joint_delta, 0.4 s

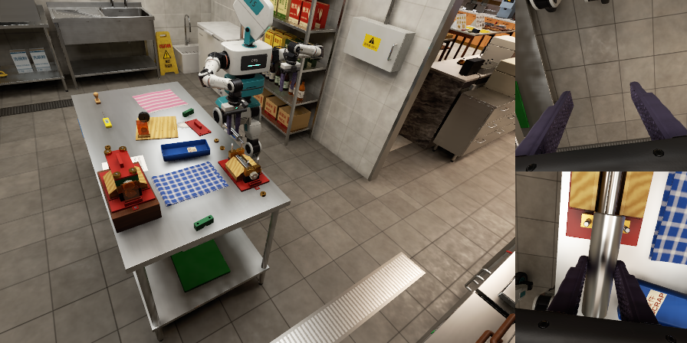R joints 90 37 -68 46 -106 105 6, 600 -400 191, 0 0 -100, 0 -100 0, 37. L joints 107 36 -81 112 111 -103 80, 373 125 266, 0 0 -100, -1 100 0, 80. Torso joints 396. Base. Camera 1741 -1067 1005, -62 47 -63, 54 84 10

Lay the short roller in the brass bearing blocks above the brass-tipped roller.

R503507503516502507508463 L502503502507502500504500 B600500500
